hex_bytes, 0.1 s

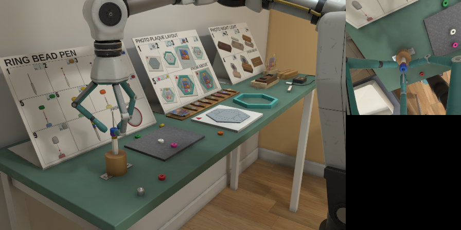R -141 324 732, 0 100 0, 100 0 -2, 30, tips 0 -21 168, 19 10 168, -19 11 168. Camera 410, 0 34 94, 100 0 0

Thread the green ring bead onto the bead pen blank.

8008007B3800800800D3A800800800800800800800800800
